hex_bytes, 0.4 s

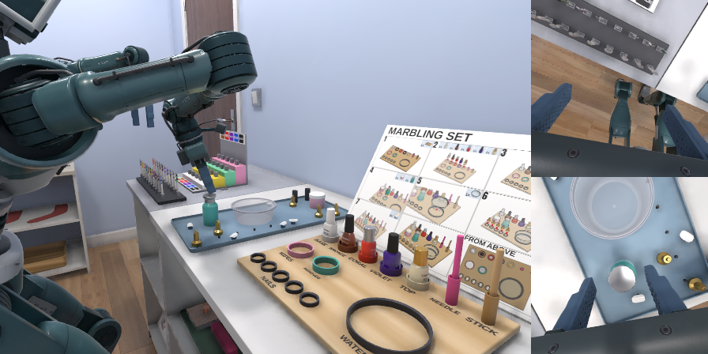R -154 221 834, 29 95 9, 30 0 -95, 60. L -410 72 1093, 0 100 0, 67 0 -74, 110. Base. Camera 335, 0 23 97, 100 1 0

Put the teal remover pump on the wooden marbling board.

7AB8088E6800800800756800800800800800800000800800800
